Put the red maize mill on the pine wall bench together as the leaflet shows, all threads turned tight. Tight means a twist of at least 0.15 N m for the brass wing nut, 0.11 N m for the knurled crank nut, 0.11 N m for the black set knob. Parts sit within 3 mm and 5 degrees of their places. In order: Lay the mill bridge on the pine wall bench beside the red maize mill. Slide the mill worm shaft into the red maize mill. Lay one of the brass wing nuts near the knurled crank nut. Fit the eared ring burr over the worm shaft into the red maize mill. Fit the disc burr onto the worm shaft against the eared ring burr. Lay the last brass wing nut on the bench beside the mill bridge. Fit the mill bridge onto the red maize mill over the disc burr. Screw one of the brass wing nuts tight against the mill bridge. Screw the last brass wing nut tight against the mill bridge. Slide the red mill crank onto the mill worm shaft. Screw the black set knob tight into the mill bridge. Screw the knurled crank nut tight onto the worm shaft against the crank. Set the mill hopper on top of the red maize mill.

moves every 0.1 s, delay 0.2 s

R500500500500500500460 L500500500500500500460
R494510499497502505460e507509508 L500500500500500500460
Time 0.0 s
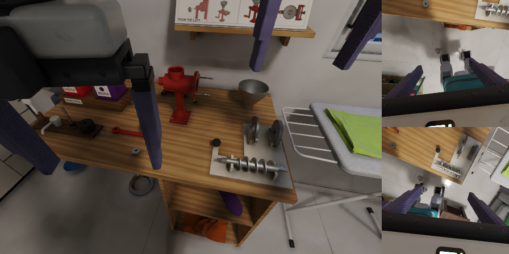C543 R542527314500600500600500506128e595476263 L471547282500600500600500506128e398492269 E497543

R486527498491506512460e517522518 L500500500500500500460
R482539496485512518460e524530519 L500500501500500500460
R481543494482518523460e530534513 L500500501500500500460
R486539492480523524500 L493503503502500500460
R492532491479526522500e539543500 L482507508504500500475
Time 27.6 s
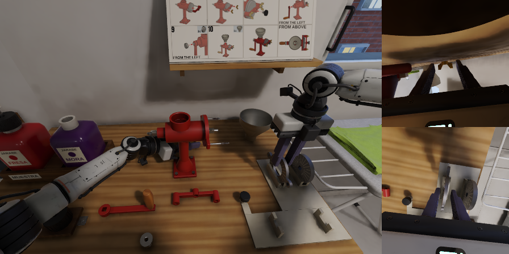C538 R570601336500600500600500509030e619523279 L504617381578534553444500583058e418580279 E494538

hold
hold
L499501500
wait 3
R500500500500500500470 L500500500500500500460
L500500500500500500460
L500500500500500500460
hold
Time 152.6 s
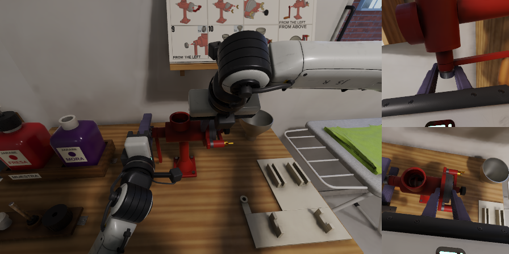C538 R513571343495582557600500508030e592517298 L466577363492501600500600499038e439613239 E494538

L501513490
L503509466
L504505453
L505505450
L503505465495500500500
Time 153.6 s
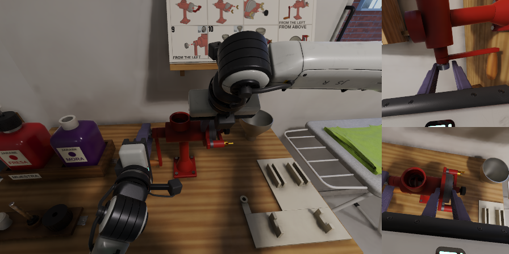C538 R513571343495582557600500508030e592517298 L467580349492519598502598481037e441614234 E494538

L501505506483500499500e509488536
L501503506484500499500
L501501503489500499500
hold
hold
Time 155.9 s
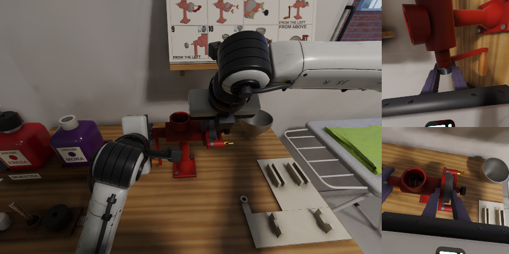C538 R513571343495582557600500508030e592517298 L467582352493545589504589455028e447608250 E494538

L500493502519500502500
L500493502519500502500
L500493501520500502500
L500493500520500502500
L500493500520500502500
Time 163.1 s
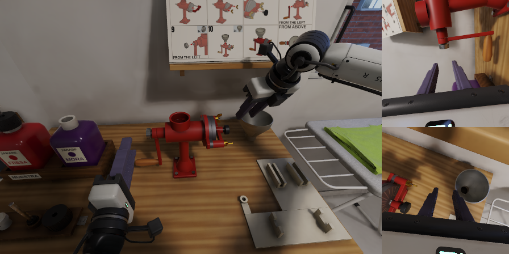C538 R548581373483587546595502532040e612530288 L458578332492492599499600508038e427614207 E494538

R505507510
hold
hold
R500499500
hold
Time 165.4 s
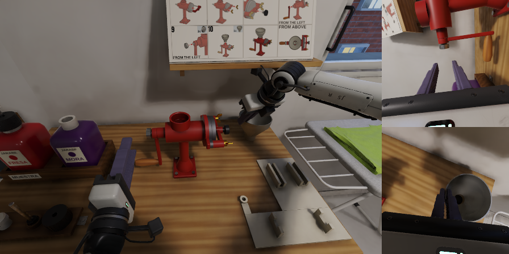C538 R550596384484586548594499533006e607536292 L458578332491492599499600508038e427614207 E494538

R502484471
R505489453
R505492446
R499488450500499499500e522492476
R488476461
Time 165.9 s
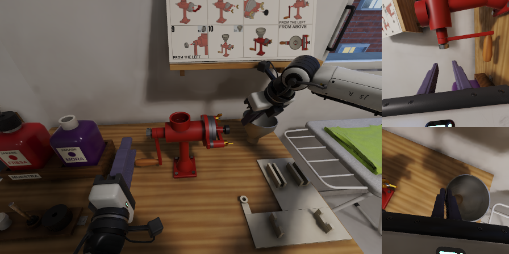C538 R551590370484586548594500533006e617534283 L458578332492492599499600508038e427614207 E494538

R478465472500499498500
R472458482501498498500
R469456488501498497500
R468455489
R467456489501499498500
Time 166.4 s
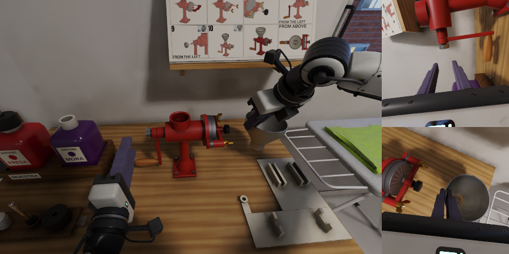C538 R542574353485586548594497535006e615525284 L458578332491492599499600508038e427614207 E494538

R467457489
R466458488
R466460487501500500500e471472509
R464463487501501500500e468472508
R459466489500501501500e464475508
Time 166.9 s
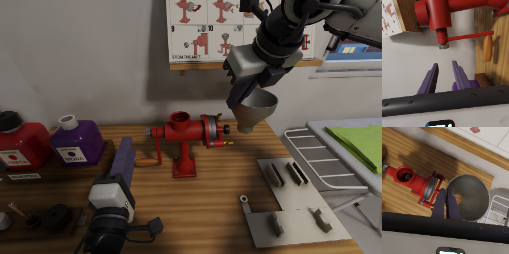C538 R524551346486587548593495535006e600511291 L458578332491492599499600508038e427614207 E494538

R454473491e459478508
R451482495e455482508
R448490499e451485507
R447497503502500499500
R450500504
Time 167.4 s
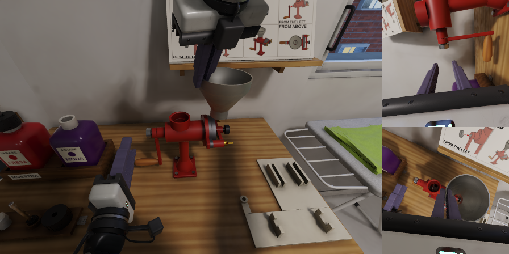C538 R499537341486587547594496534006e576500296 L458578332491492599499600508038e427614207 E494538

R458501503501500499500
R471501503501500499500
R487501502
hold
hold
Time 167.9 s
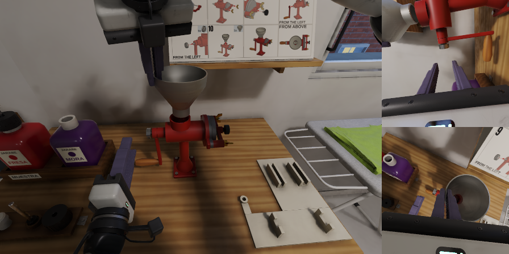C538 R477537343488587548594494534006e557499296 L458578332491492599499600508038e428614207 E494538

hold
R501504498501500498500
R502509498502500497500
R502512498
R501512499
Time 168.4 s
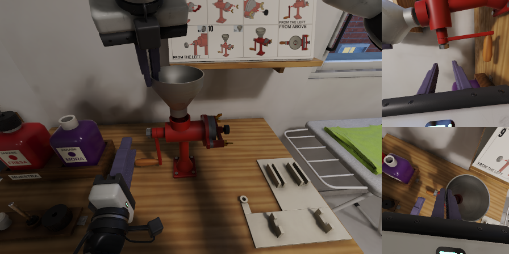C538 R478539343489586549594493534006e557499297 L458578332491492599499600508038e427614207 E494538

R500511500
R501512500
R501507500
hold
hold
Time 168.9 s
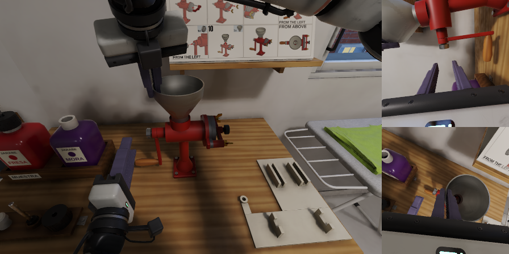C538 R478545342489586550594492534006e558502298 L458578332491492599499600508038e427614207 E494538

hold
R500500500500500500518
hold
hold
R500500500500500499500
hold
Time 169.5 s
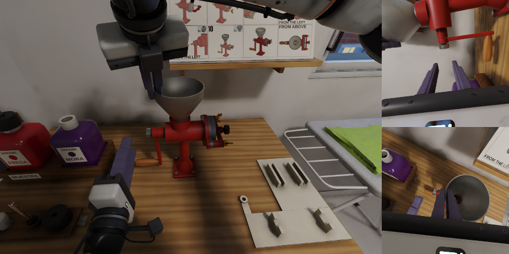C538 R478545343489586550594492534009e558502298 L458578332491492599499600508038e427614207 E494538

hold
R500499499
R501490497
R502480494
R504472490
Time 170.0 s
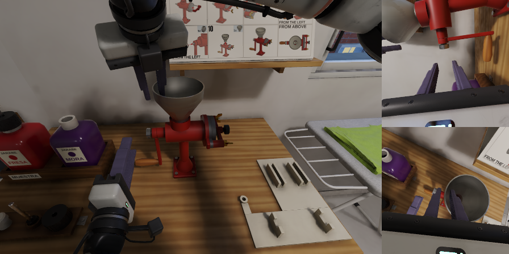C538 R478544342490586550594491534024e558501298 L458578332491492599499600508038e427614207 E494538

R509469486
R522477481
R533487476
R539492475
R538493475
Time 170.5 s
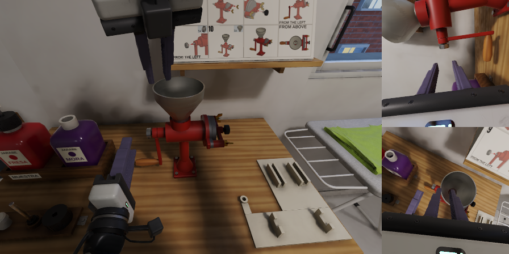C538 R487531333489586550594491534024e566495294 L458578332492492599499600508038e427614207 E494538

R533495478
R525497483
R514499491
hold
hold
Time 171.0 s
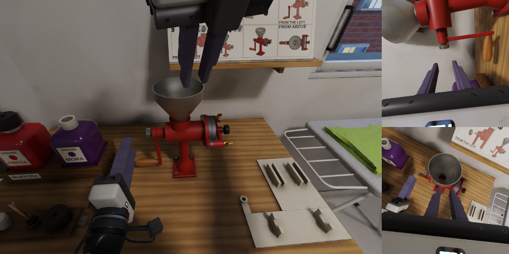C538 R502529323489586551594492534024e581495291 L458578332492492599499600508038e427614207 E494538

hold
hold
hold
R500500500
hold
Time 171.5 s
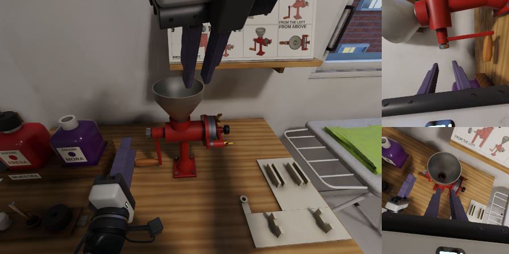C538 R502529323490586550594491534024e581494291 L458578332491492599499600508038e427614207 E494538

hold
hold
hold
hold
hold
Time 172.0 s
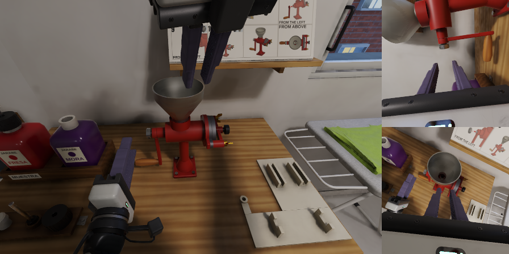C538 R502529323490586550594491534024e581494291 L458578332491492599499600508038e427614207 E494538

done
